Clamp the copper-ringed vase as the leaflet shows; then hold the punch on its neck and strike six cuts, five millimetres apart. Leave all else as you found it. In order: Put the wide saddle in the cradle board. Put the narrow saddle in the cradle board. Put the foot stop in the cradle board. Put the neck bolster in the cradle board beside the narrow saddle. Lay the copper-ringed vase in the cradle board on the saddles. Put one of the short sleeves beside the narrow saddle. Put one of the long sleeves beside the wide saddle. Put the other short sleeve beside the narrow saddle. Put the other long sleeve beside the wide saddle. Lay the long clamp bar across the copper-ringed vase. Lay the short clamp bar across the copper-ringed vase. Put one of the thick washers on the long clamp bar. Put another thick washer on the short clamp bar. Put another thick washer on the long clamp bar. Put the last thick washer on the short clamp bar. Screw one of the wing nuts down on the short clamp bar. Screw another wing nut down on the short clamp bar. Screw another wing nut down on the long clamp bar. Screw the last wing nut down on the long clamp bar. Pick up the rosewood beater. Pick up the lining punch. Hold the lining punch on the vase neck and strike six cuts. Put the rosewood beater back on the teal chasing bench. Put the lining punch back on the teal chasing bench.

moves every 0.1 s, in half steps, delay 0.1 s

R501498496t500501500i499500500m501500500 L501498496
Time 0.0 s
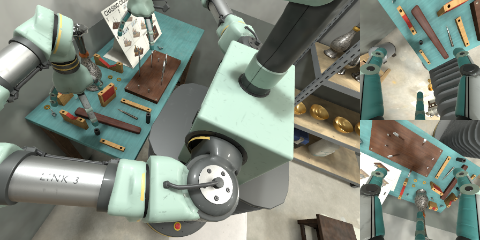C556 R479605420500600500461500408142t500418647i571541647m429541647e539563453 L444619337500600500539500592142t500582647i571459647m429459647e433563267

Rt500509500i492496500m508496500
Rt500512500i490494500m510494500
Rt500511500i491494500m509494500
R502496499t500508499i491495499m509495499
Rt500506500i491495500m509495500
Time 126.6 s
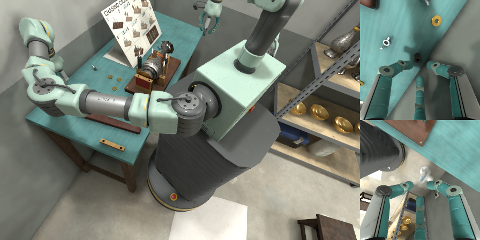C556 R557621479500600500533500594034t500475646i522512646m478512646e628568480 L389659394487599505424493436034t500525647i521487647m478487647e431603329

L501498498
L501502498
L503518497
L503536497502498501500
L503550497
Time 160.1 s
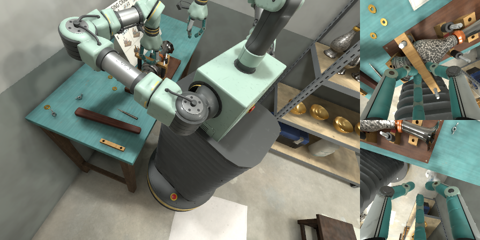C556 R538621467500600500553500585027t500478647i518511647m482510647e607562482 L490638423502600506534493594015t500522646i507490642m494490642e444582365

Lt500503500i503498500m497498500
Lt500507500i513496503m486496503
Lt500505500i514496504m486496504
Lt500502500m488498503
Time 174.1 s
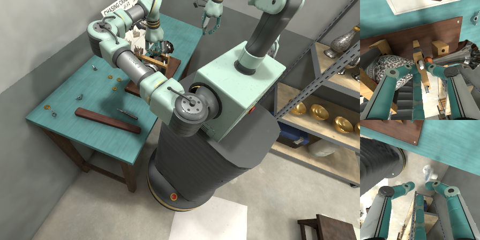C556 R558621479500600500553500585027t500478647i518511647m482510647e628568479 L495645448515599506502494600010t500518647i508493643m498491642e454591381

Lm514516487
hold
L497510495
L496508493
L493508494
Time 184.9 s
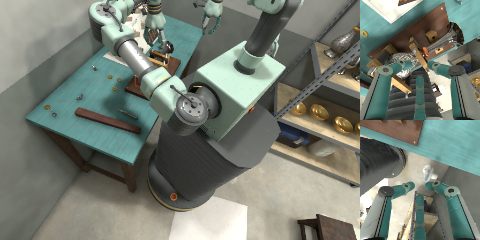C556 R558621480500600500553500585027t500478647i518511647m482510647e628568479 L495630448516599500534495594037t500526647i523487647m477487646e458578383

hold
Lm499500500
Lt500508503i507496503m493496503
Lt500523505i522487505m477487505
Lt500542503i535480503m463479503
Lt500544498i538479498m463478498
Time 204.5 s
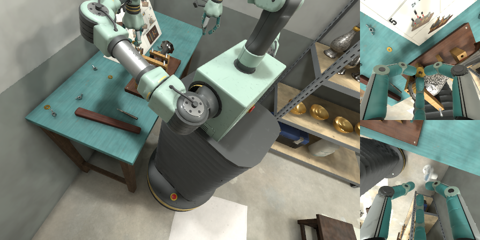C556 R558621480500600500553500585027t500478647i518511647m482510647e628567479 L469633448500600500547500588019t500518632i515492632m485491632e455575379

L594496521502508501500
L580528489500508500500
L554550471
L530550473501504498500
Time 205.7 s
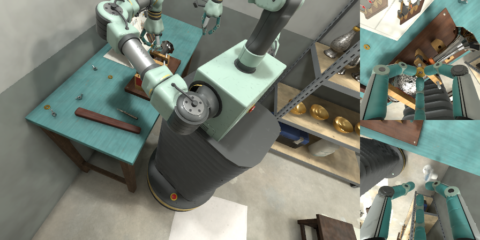C556 R558621480500600500553500585027t500478647i518511647m482510647e628567479 L490638451501600500553500585019t500518632i515492632m485491632e461578386

L499514496502500499500
L499516496
L501518496
L501520496
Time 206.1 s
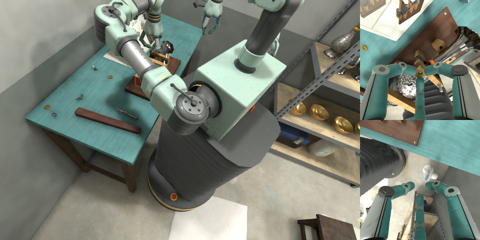C556 R558621480500600500553500585027t500478647i518511647m482510647e628567479 L489641451502600501553498585019t500518632i515492631m485491632e460581386

L501520496
L501514496i498502499m502503499
hold
hold
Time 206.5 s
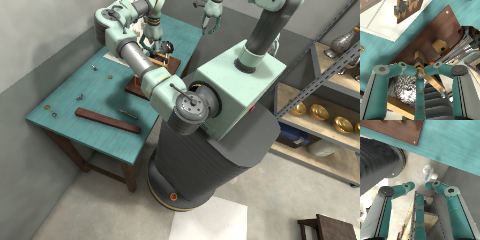C556 R558621480500600500553500585027t500478647i518511647m482510647e628567479 L489645451502600501553498585019t500518632i515492632m485492632e460583386

hold
Li498501499m502501499
Lt500499500i499500500m501500500
Lt500501500i501500500m499500500
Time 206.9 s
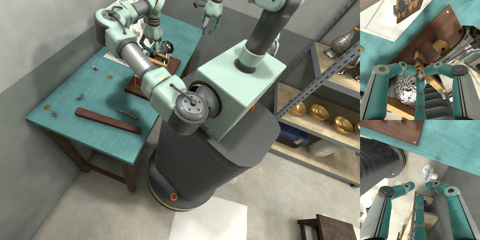C556 R558621480500600500553500585027t500478647i518511647m482510647e628567479 L489645451502600501553498585019t500518632i515492632m485492632e459583386

Lt500503500i502499500m498499500
Lt500504500i503498500m496498500
Lt500505500i505497500m495497500
Li504497500m495497500
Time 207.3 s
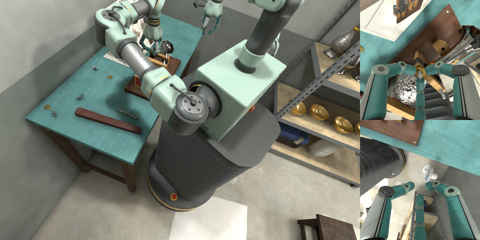C556 R558621480500600500553500585027t500478647i518511647m482510647e628567479 L490645451502600501553498585023t500521632i517491632m484491632e459583386

hold
Li502498501m498498501
hold
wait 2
L499476496
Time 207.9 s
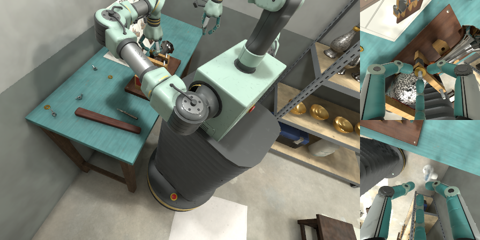C556 R558621480500600500553500585027t500478647i518511647m482510647e628567479 L489645451502600501553498585033t500524632i521488633m479488633e459583386

L499452496
L499416496
L495400495t500501501
L465414482499502502500e495454480
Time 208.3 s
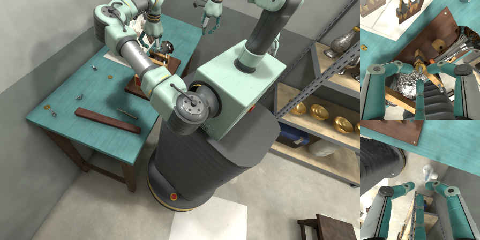C556 R558621480500600500553500585027t500478647i518511647m482510647e628567479 L489639451502600501553498585033t500524632i521488633m479488633e460579385

L432448467e473476463
L399486452e451496445
L385510444500502500500e443506437
L379524442e443514435
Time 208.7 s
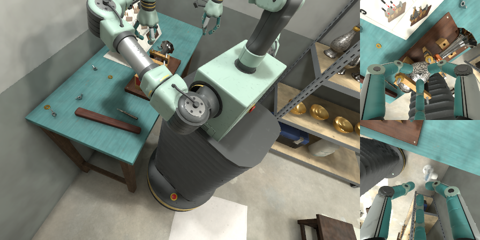C556 R558621480500600500553500585027t500478647i518511647m482510647e628567479 L481629447501600501554499584034t500525633i521488633m479488633e456573379

L381528443498502499500e448520434
L383528443
L383528443499502502500
L385538444499504502500
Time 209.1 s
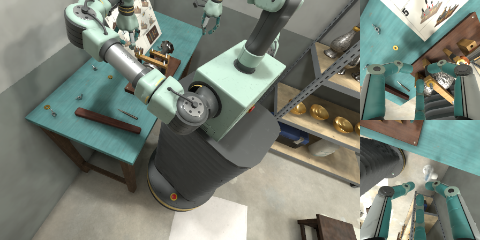C556 R558621480500600500553500585027t500478647i518511647m482510647e628567479 L460633438501600500555499584034t500525633i521488633m479488633e447575368

L390550447
L411576455
L434598468499502502500
L464614480
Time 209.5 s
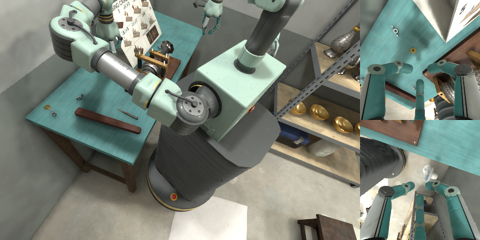C556 R558621480500600500553500585027t500478647i518511647m482510647e628567479 L441641429501600500556499583034t500525633i521488633m479488633e440580358

L484614491
L497598495
L501576496500502500500
L503544497
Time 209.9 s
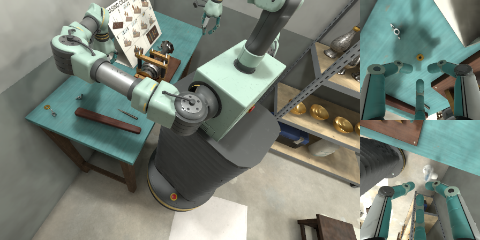C556 R558621480500600500553500585027t500478647i518511647m482510647e628567479 L437661427500600500557500582034t500525633i521488633m479488633e439591357

hold
hold
L501498498
hold
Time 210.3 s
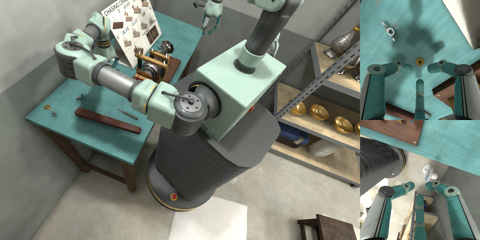C556 R558621480500600500553500585027t500478647i518511647m482510647e629567479 L437666427500600499557500582034t500525633i521488633m479488633e439595358

L501500498
L499516496502500501500
L499536496
L499552496501500502500
L501556496
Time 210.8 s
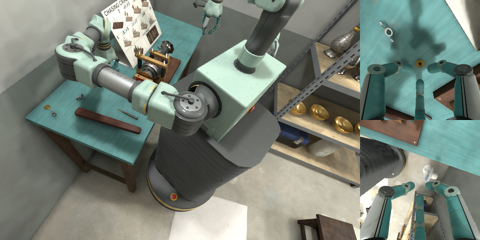C556 R558621480500600500553500585027t500478647i518511647m482510647e628567479 L437670427500600500557500582034t500525633i521488633m479488633e439596357

L501546498
L501534498
L501518498
hold
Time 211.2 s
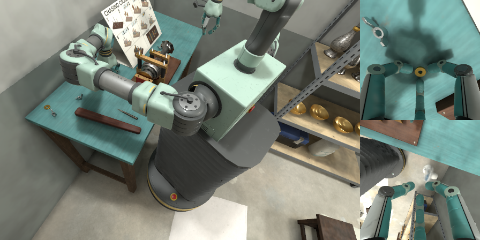C556 R558621480500600500553500585027t500478647i518511647m482510647e628567479 L437678427499600500557500582034t500525633i521488633m479488633e439602358

hold
hold
Lt500495500i495503500m504503500
hold
Lt500495500m504503500
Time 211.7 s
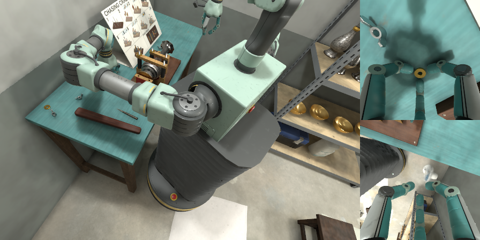C556 R558621480500600500553500585027t500478647i518511647m482510647e628567479 L437679427499600500557500582029t500523633i519489633m480489633e439602358

Lt500496500i495503500m504502500
Li495503500m504502500
Lt500497500m504502500
Lt500500499i498501499m502501499
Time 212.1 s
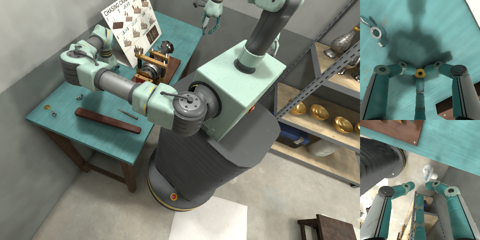C556 R558621480500600500553500585027t500478647i518511647m482510647e628567479 L437679427499600500557500582020t500518633i515492633m484491633e439602358

Lt500498498i496502497m504502497
Li495502496m505502496
Lm504502497
hold
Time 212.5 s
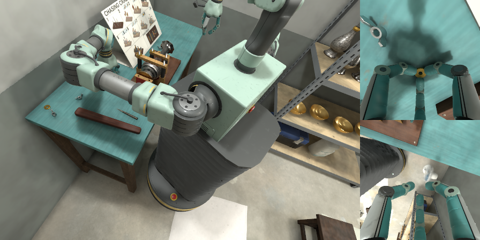C556 R558621480500600500553500585027t500478647i518511647m482510647e628567479 L437679427499600500557500582019t500518632i514492632m485492632e439602358

Li496502498
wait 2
L501496498
L501490498
L501486498
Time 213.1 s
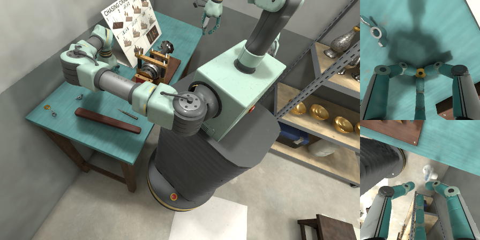C556 R558621480500600500553500585027t500478647i518511647m482510647e628567479 L437679427499600500557500582019t500518632i514492632m485492632e439602358

L501478496t500499499i498502499m502501499
L499462496
L500442492500502500500
L497416481500510500500
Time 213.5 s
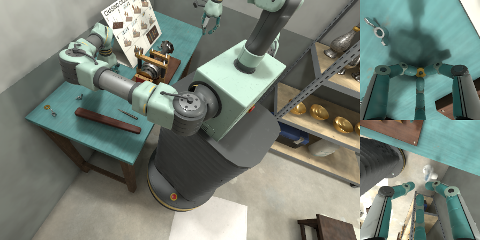C556 R558621480500600500553500585027t500478647i518511647m482510647e628567479 L437676427499600500558500582018t500518632i513492632m485492632e439601358

L499398465500522500500
L510386449500534500500
L531386440501542498500e484434444
L563404443500544500500i498502498
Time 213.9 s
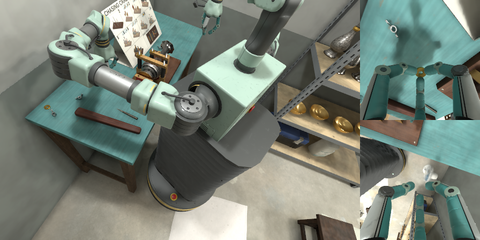C556 R558621480500600500553500585027t500478647i518511647m482510647e628567479 L437661423499600500565500576018t500518632i513492632m485492632e437590353

L593424449498544499500t500498499m503502498
L614442456498542499500t500497499i496503497m504503498
L624450463498542499500
L628452473498542499500i497503498
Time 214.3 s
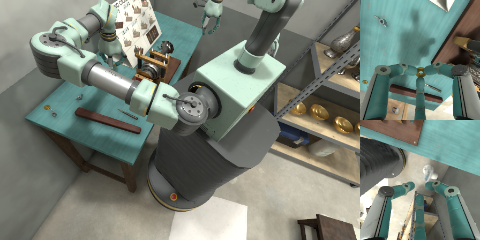C556 R558621479500600500553500585027t500478647i518511647m482510647e628568479 L450646414499600501583501556018t500518632i513493632m485492632e435581345

L631452484498542499500
L630454496498542499500
L630454511499542498500
L629456521499542498500
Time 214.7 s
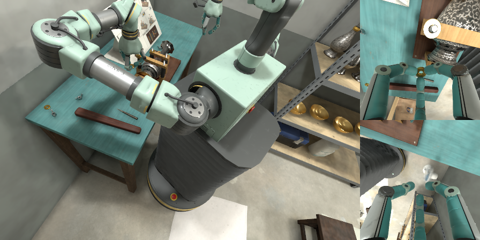C556 R558621480500600500553500585027t500478647i518511647m482510647e628568479 L471639411499600500594501535018t500518633i513493632m485493632e438575350

L626456530501542498500i498502499m503501499
L622458531500540500500
L614462531500536500500
L587480524500528500500t500498499m503502498
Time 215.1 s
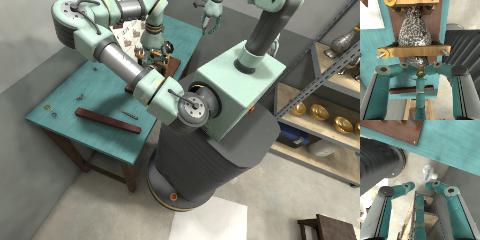C556 R558621480500600500553500585027t500478647i518511647m482510647e628568479 L493632416499600500599501511018t500518632i514493632m485492633e446569364

L558500514501518498500
L529508506501510498500
hold
hold
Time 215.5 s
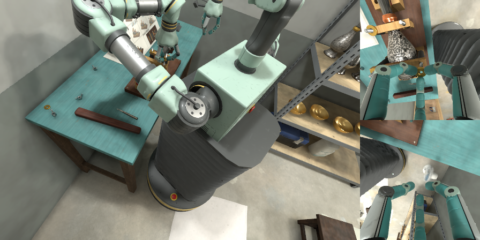C556 R558621480500600500553500585027t500478647i518511647m482510647e628567479 L505630419499600500600501497018t500518633i514493632m485492633e453567373

hold
hold
L501504498499500502500
L499508498
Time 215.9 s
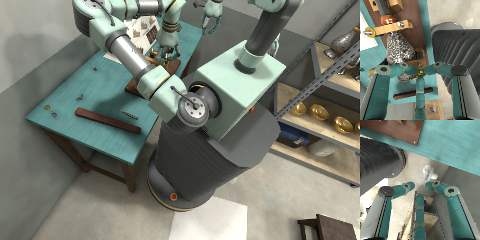C556 R558621480500600500553500585027t500478647i518511647m482510647e628567479 L505630419499600500600501496018t500518633i514493632m485492633e453567373

L499512498497500503500
L499512498
L499516498
L499518496
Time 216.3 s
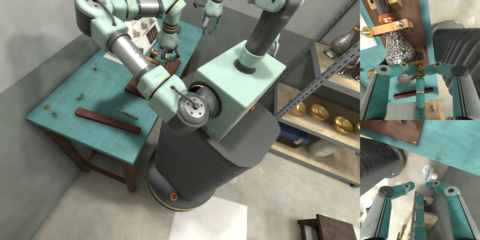C556 R558621480500600500553500585027t500478647i518511647m482510647e628567479 L505633420498600499600502496018t500518633i514493632m485492633e454568374

L499520496
L501520496
L501514498i499501499m503503498
hold
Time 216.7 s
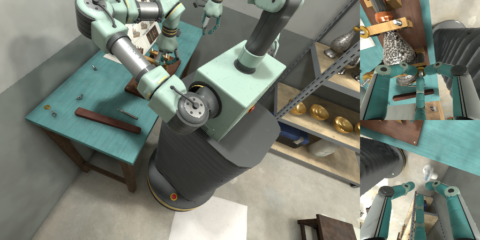C556 R558621480500600500553500585027t500478647i518511647m482510647e628567479 L505636420498600499600502496018t500518633i514493632m485492633e453570375

hold
hold
Lm502502499
L499498496t500499500i499500500m501501500
Lt500501500i501500500m499500500
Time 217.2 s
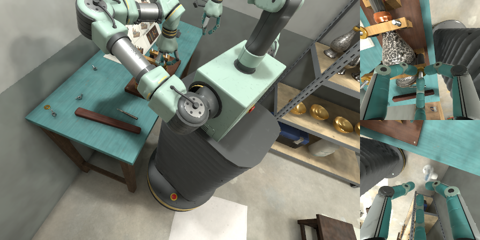C556 R558621480500600500553500585027t500478647i518511647m482510647e628567479 L505637420498600498600502496018t500518633i514493632m485493633e453571375

Lt500503500i502499500m498499500
Lt500504500i504498500m497498500
Lt500506500i507495500m494496500
Lt500504500m495496500
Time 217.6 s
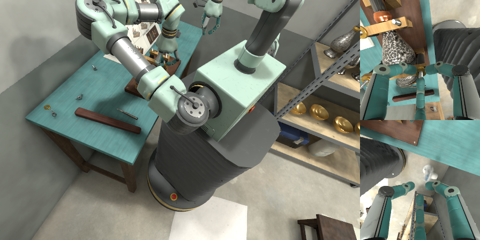C556 R558621480500600500553500585027t500478647i518511647m482510647e628567479 L505637419498600499600502496022t500521633i515492632m483492633e453571375

hold
hold
hold
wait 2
L501476496
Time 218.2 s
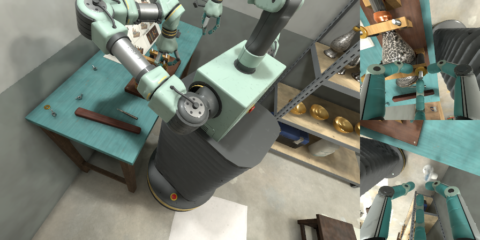C556 R558621480500600500553500585027t500478647i518511647m482510647e628567479 L505637419498600498600502496033t500525633i521488633m479488633e453571375

L497456495502496501500
L480444488502480501500
L456454480501458498500
L428480468499434498500e456510442
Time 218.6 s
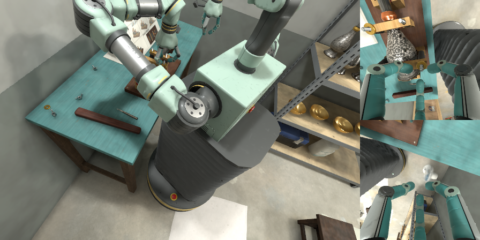C556 R558621480500600500553500585027t500478647i518511647m482510647e628567479 L504631419497600499600503502033t500525633i521488633m478488633e453568373

L407506460499416498500
L398526456500406500500
L394532455500402500500
L397532453500400500500
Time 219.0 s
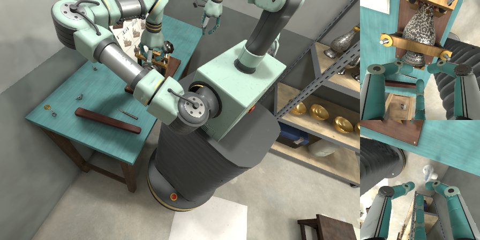C556 R558621480500600500553500585027t500478647i518511647m482510647e628567479 L488632413500600498588501548033t500525633i521488633m478488633e445570362

L397530453500400500500
L397532453501400498500
L394532455501402498500
L394532455501402498500
